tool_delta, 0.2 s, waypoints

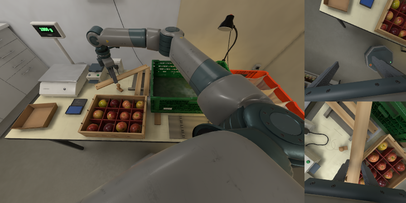R -254 470 517, 0 100 0, 56 0 -83, 45. L -539 334 -28, 0 100 0, 88 0 48, 128. Base. Head -29 55. Camera 682, 0 82 58, 100 0 0

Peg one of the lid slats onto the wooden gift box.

R446529492500500542490 L500500500500500500500 B500499500 E500497
